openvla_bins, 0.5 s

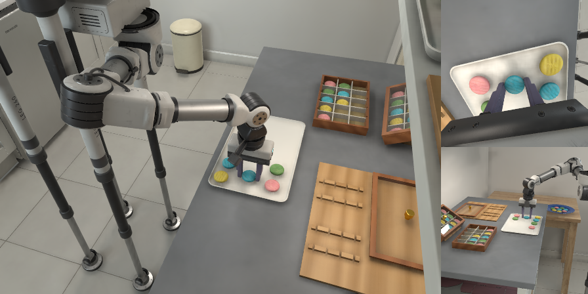R 79 75 987, 2 72 69, -95 -20 24, 40. Base. Camera 758, -2 -72 -69

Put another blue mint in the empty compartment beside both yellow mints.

155 90 124 128 128 128 86 128 128 128
